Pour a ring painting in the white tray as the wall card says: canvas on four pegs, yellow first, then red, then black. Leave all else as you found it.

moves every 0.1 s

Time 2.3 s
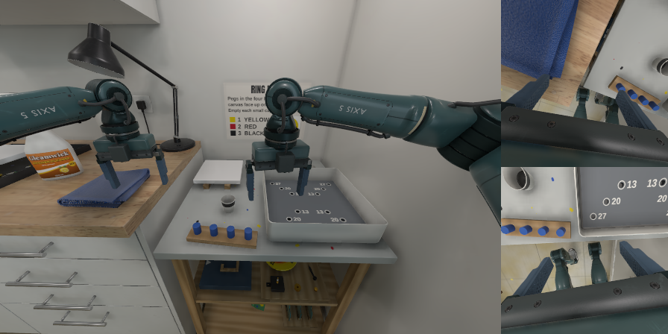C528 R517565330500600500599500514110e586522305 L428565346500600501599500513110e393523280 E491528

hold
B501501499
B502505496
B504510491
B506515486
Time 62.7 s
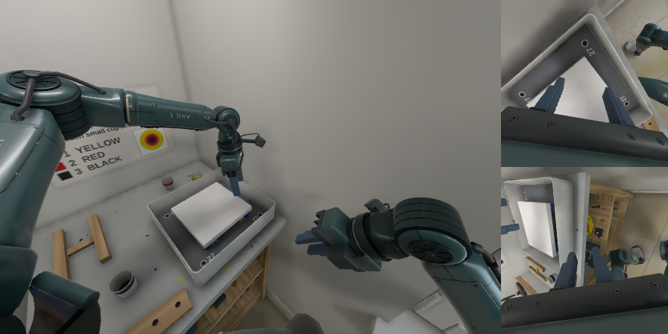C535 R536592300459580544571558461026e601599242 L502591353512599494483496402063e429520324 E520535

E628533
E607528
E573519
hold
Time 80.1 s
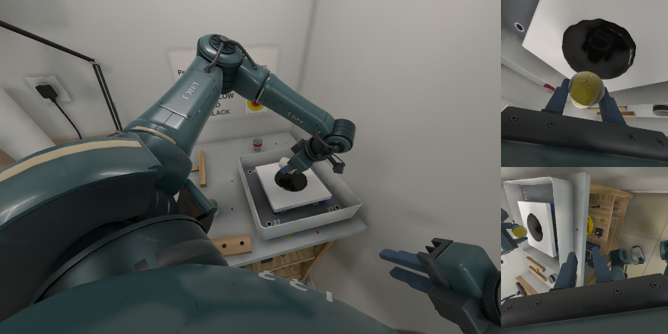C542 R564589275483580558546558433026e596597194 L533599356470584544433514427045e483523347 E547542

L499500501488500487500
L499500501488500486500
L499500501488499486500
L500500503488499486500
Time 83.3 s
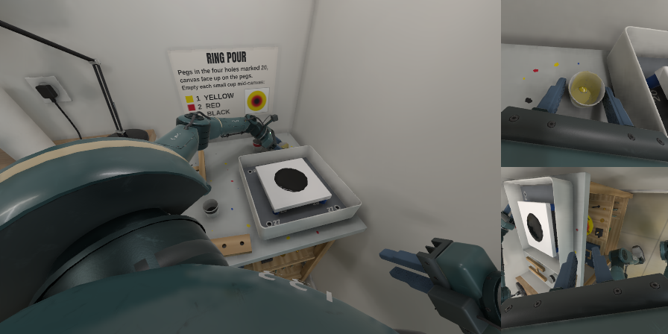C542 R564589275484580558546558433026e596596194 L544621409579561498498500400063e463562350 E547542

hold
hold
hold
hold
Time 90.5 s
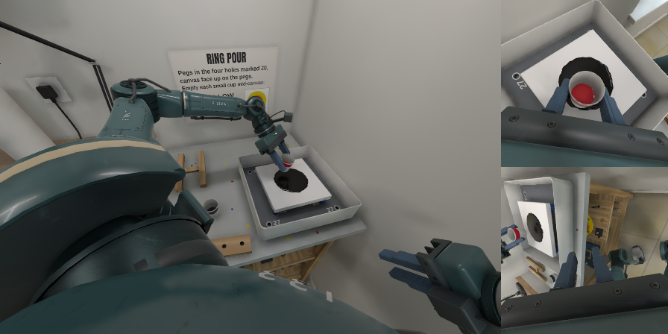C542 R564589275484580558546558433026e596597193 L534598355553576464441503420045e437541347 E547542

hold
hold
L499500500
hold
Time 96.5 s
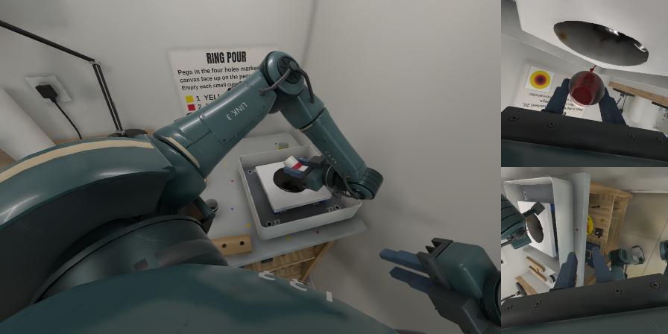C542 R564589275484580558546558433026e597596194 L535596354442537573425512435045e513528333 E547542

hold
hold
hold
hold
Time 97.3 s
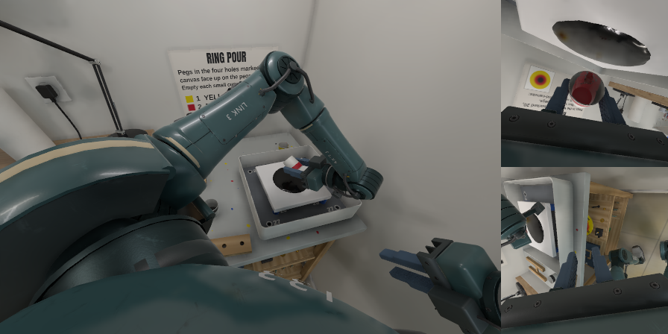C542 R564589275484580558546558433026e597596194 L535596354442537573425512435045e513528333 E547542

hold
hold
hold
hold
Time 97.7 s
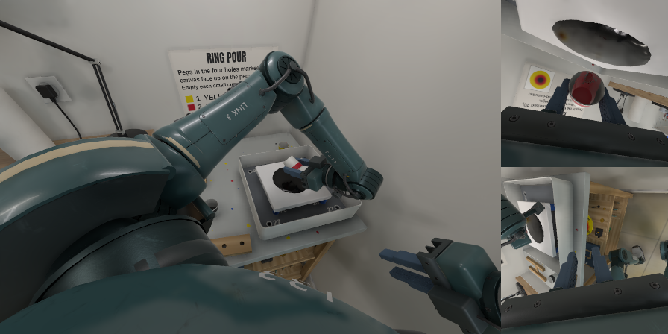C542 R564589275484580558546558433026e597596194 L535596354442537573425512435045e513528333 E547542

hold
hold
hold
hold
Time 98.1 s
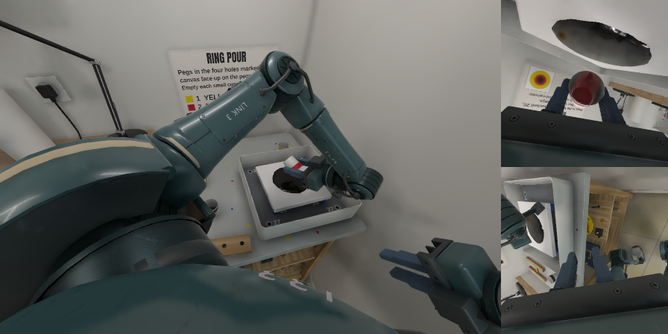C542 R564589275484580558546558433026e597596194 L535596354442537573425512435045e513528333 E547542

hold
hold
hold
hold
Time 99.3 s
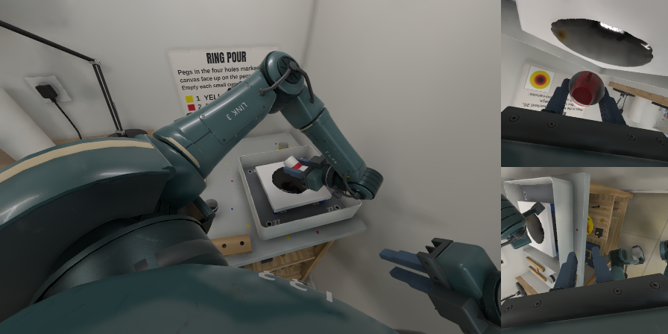C542 R564589275484580558546558433026e597596194 L535596354442537573425512435045e513528333 E547542

hold
hold
hold
hold
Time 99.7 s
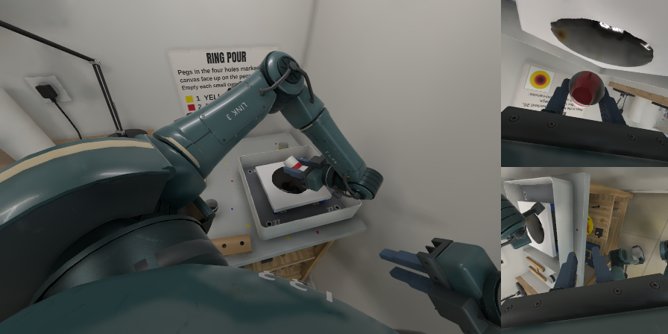C542 R564589275484580558546558433026e597596194 L535596354442537573425512435045e513528333 E547542

hold
L499501500497500497500
L498502501493500493500
L497502503490500490500
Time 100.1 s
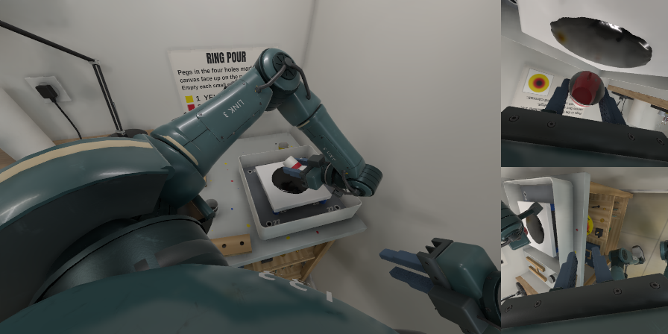C542 R564589275484580558546558433026e597596194 L534596354444543571426512434045e510526335 E547542

L497503503488500488500
L497504503487500487500e472489513
L498504502487500486500
L498504502487500486500
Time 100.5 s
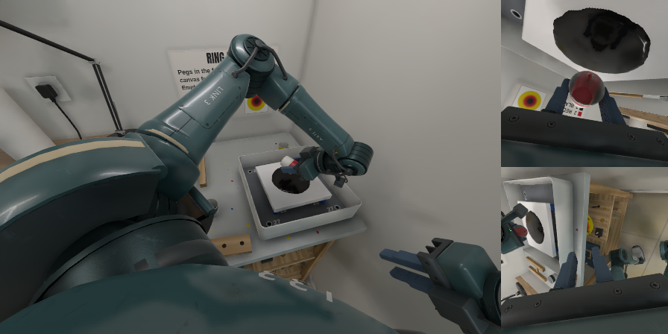C542 R564589275483580558546558433026e597596194 L533598355455565561428513432045e498522341 E547542

L498504502487500487500
L498504502488499487500
L499503501488499487500
L499502501487500487500
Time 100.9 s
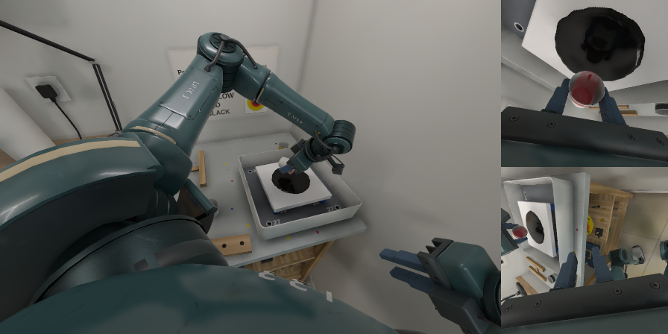C542 R564589275483580558546558433026e597596194 L533599356469583546431513429045e484522347 E547542

L499501501487500487500
L499500501488500486500
L499500501488500486500
L499500502487500487500
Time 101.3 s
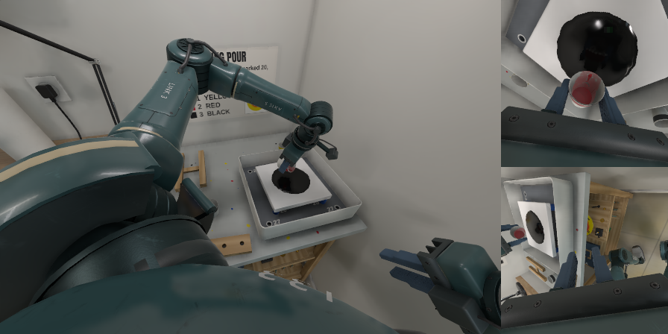C542 R564589275484580558546558433026e597596194 L532599356488595528433513427045e468525350 E547542

L498500504487498487500
L495500513489494488500
L491501523490491489500e473509499
L490501527490490489500e475508498
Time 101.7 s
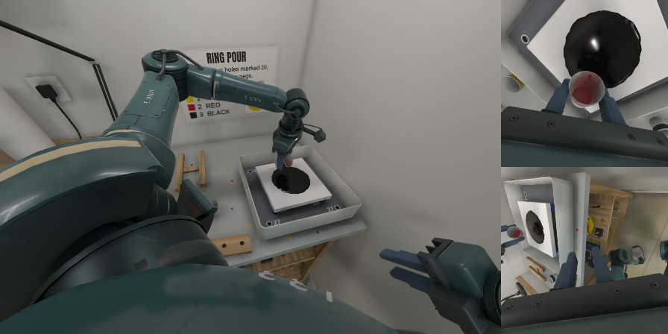C542 R564589275484580558546558433026e597596194 L530599362504599510441511420045e455529351 E547542

L490500528491489488500
L490500528492489488500
L491500528493489488500
L492499529493489488500
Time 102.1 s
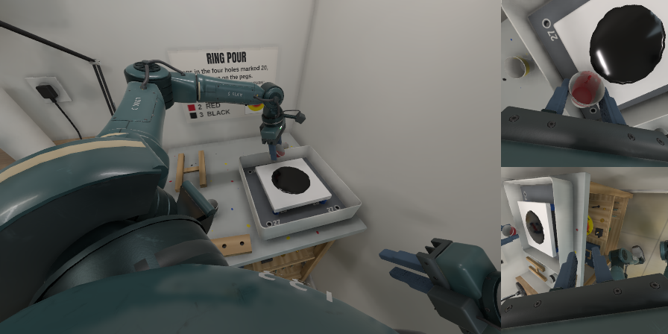C542 R564589275484580558546558433026e597596193 L526600374521598499457508410045e445534349 E547542

L491499529493489488500
L491499530494489487500
L491499529495490486500
L491498530496489486500
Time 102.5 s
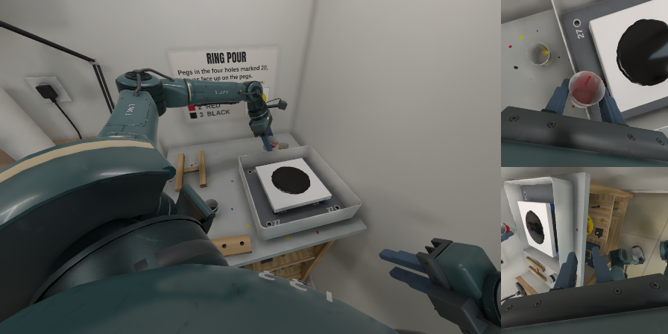C542 R564589275484580558546558433026e597596193 L523599387540591494474505404045e440538348 E547542

L491499531496489486500
L491499531496489486500
L491498531497489486500
L491498531498489485500
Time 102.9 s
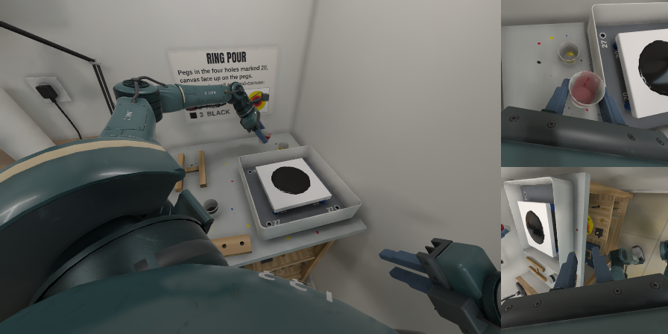C542 R564589275484580558546558433026e597596193 L519598401559580497491503400045e437542348 E547542

L491498531499489485500
L490502531499489485500
L491508530499490486500
L494524521500493490500
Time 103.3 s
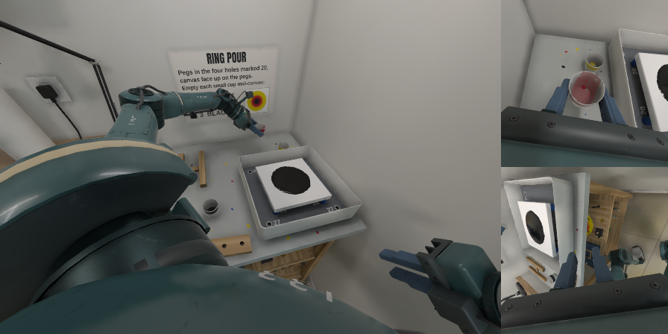C542 R564589275484580558546558433026e597596193 L515599413574567505506500400045e438547348 E547542

L497539512501495495500
L498543504
L499539501
L500528499500500500500
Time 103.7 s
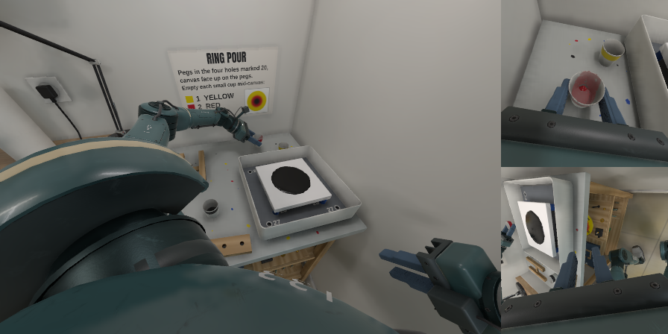C542 R564589275484580558546558433026e597596193 L514616418578562509512500401045e444555349 E547542

L501515499
L500506500
L500502500500500500519
L500501500
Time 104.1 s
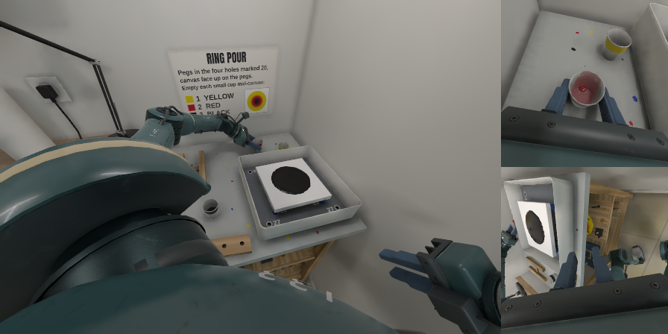C542 R564589275484580558546558433026e597596193 L514621418578562509512500401045e445558349 E547542

L500501500
hold
hold
hold
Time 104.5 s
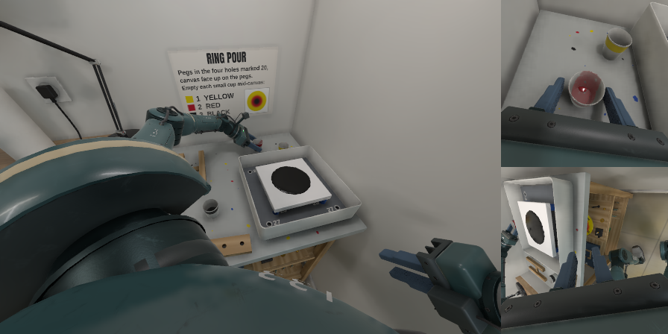C542 R564589275484580558546558433026e597596193 L514621418578562509512500401064e445558349 E547542

hold
hold
hold
L495488499
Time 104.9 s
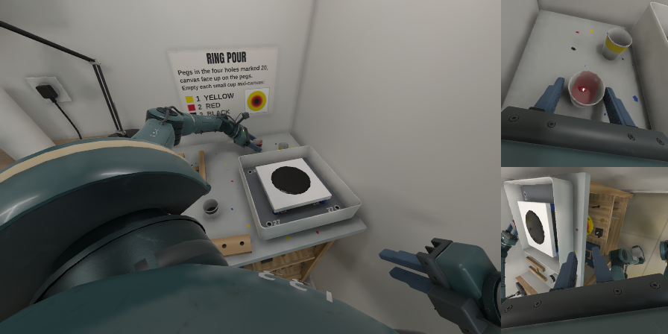C542 R564589275484580558546558433026e597596193 L514621418578562509512500401064e445558349 E547542

L489474499
L483461498
L480455496
L478453493499502500500
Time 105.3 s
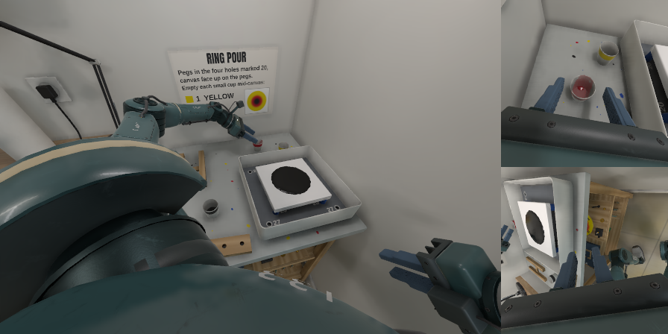C542 R564589275484580558546558433026e597596193 L508606417578562510512500401064e435550346 E547542

L478455488500504500500
L478469475500509500500
L478483461500515500500
L479493454499518499500
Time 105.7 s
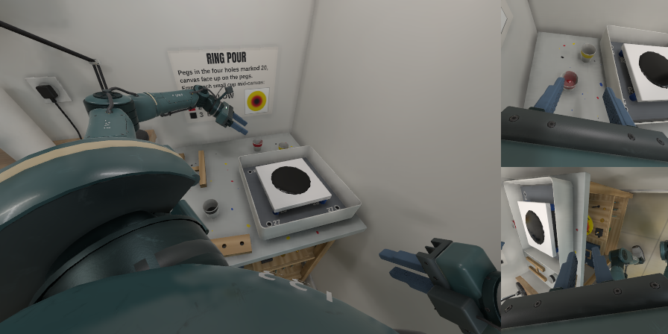C542 R564589275483580558546558433026e597596193 L497592407578562499499501400064e422545340 E547542

L480498452499519499500
L480501452500519500500
L480501451500519500500
Re500500501 L480500452499519499500e482502483
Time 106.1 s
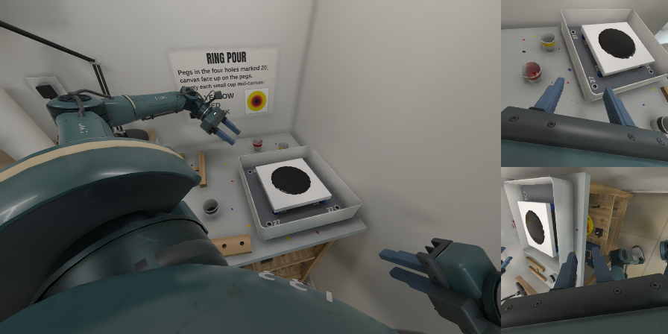C542 R564589275484580558546558433026e597596193 L488591386575562478472501404064e412544333 E547542

L480500451499519499500
L480500452500519500500
L479501452500519500500
L479501452499519500500
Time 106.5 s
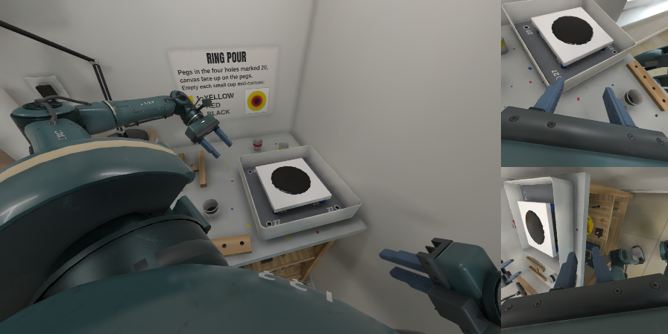C542 R564589275484580558546558433026e597596194 L479591365567562458447501415064e405544325 E547542

L478500453499519500500
L478500453499519500500e487500482
L479502454499519500500e488501482
L483510455500517500500e489500483
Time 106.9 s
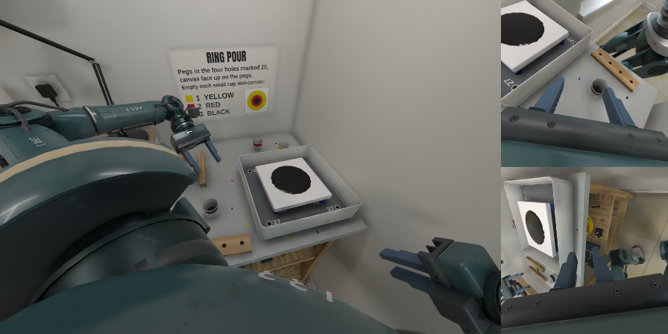C542 R564589275483580558546558433026e597596194 L469591345552562441425500434064e399543316 E547542

L489519460500514500500e492499487
L497525471499508499500e496500495
L503526484499503500500e500501502
L504517493
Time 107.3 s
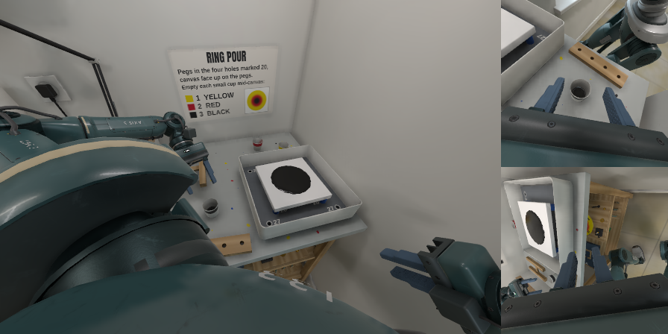C542 R564588275484580558546558433026e597596194 L466601332544561435417500444064e397543313 E547542

L502506498
hold
hold
L502512499500500500497
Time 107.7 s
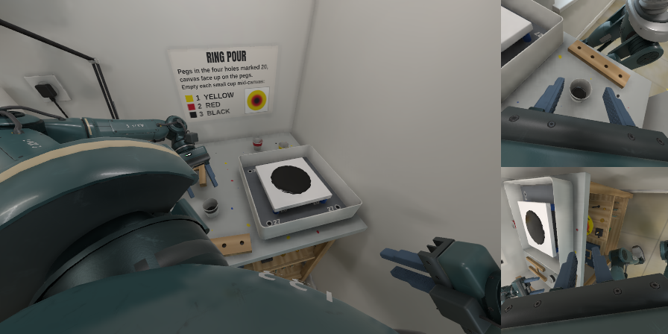C542 R564588275484580558546558433026e597596194 L467602332544562434417500444064e397543314 E547542

L505526496
L508535492500500500497
L509537489
L506527490501500500497
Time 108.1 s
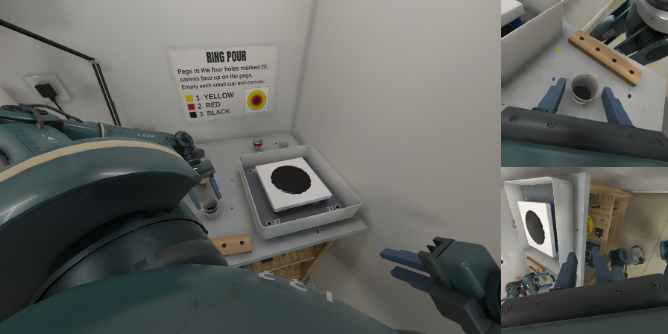C542 R564588275484580558546558433026e597596194 L470616328544561434417500444059e400543319 E547542

L503516494
L502507498500499500497
hold
L500500500500500500497
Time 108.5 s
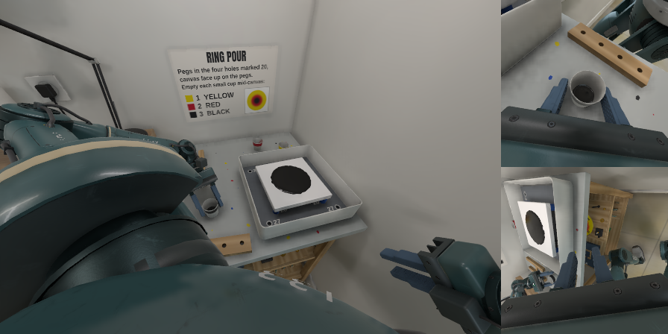C542 R564588275484580558546558433026e597596194 L471621327544561435417500444053e402544321 E547542

hold
L500500500500500500497
hold
L500500500500500500497
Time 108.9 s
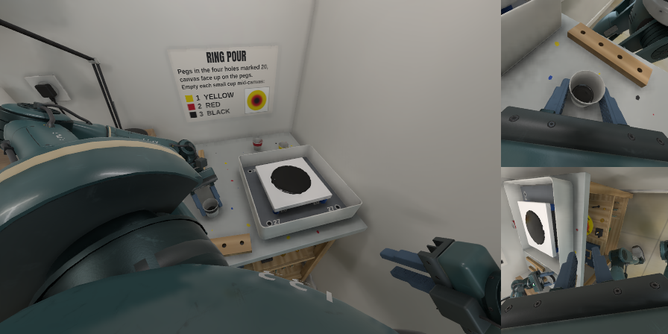C542 R564588275484580558546558433026e597596194 L471621327544561435417500444047e402544321 E547542

hold
L500500500500500500497
hold
hold
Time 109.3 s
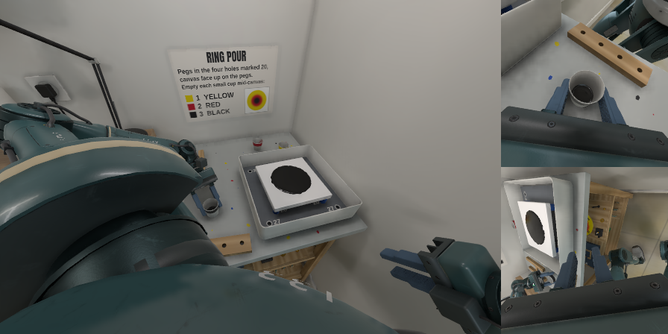C542 R564588275484580558546558433026e597596194 L471621327544561434417500444045e402544321 E547542

hold
L500495500
L500487500
L500471500e490499485
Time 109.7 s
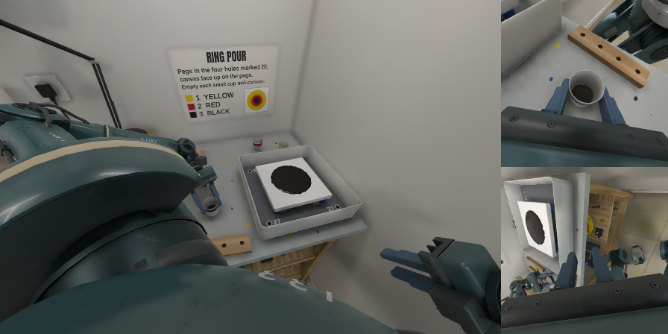C542 R564588275484580558546558433026e597596194 L471618327544561435417500444045e401543319 E547542

L501458500e489500481
L506454503501501500500e492501487
L514459506501502500500e500501501
L527475512502504501500e512502520
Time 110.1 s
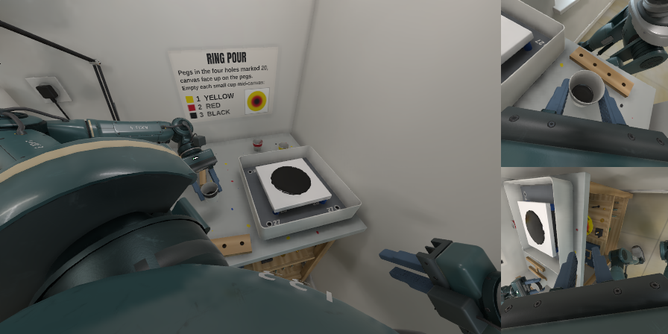C542 R564589275484580558546558433026e597596193 L474600328543563435417500445045e398544315 E547542

L538490517503505501500
L544498520503505501500
L545501520503505501500
L544501520504505501500
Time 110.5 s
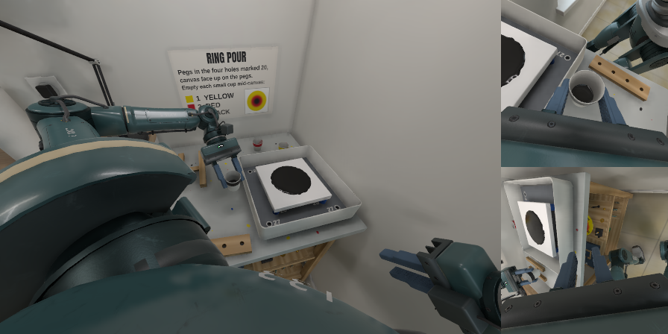C542 R564589275484580558546558433026e597596194 L491598335537566435412501452045e410544331 E547542

L544501521504505500500
L544501520504505500500
L544501520504505501500
L544500520505505500500e546497525
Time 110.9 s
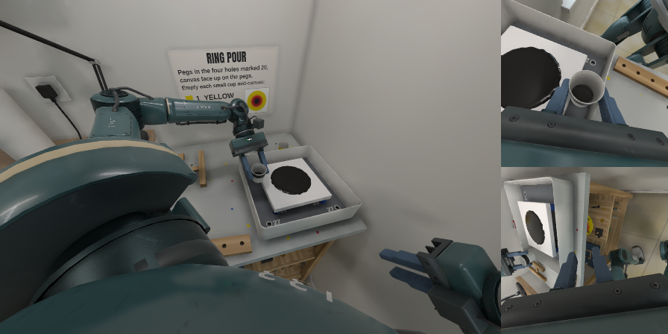C542 R564589275484580558546558433026e597596194 L511598344531570436409503459045e429545344 E547542

L543501520505505500500e547496521
L543501520504505500500
L542501520504505500500
L536500517504504500500
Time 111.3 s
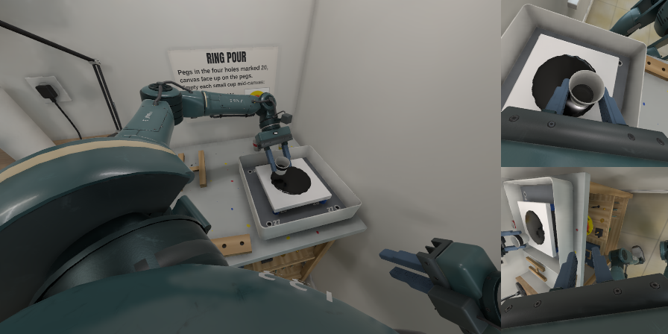C542 R564589275484580558546558433026e597596193 L530598352525574438406505467045e451544351 E547542

L527501513503503500500
L515501507
hold
hold
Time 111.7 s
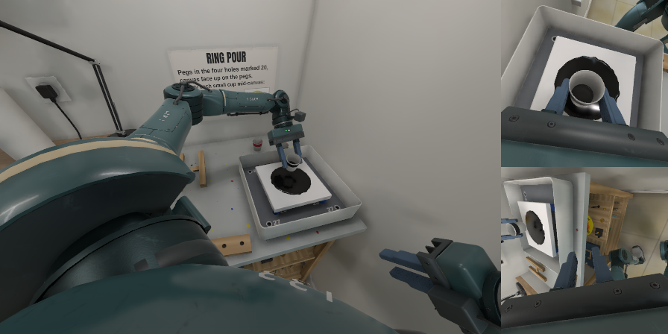C542 R564589275484580558546558433026e597596193 L538598356524576439405506470045e461545352 E547542

hold
L499500501505500500500
L499501502510500501500
L499501503514500501500
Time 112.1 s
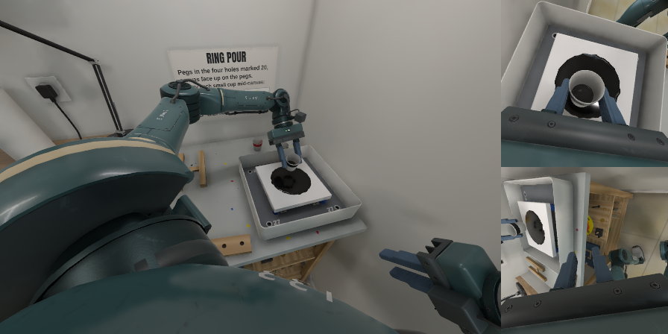C542 R564589275484580558546558433026e597596193 L538598356523580445405508471045e459543352 E547542

L499501503516500501500
L499501503517500501500
L500501503517501501500
L500501503517501501500
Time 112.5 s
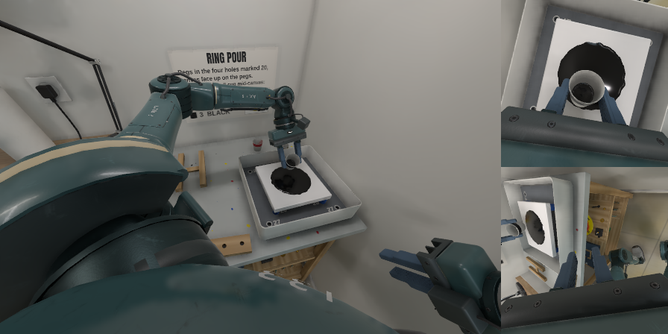C542 R564589275484580558546558433026e597596193 L538599357523592467405514474045e455540352 E547542

L500501502517500501500
L500500502515500500500
L500500502513500500500e497493499
L500500501512500501500
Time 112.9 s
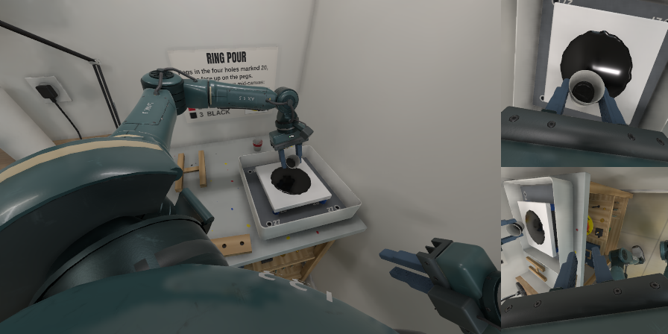C542 R564589275484580558546558433026e597596193 L538599358522597489404519478045e452537351 E547542

L500500501513500501500
L499501501513500501500
L499500501512500501500
L500500500512500500500
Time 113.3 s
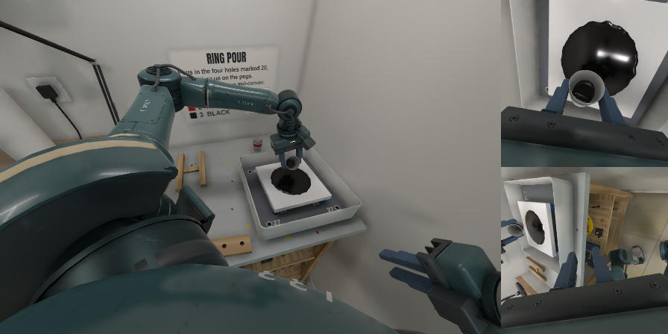C542 R564589275484580558546558433026e597596193 L537600359521597507404522482045e452535351 E547542

L501500500512500500500
L500500500513500501500
L500500500513500501500
L500500500512500501500
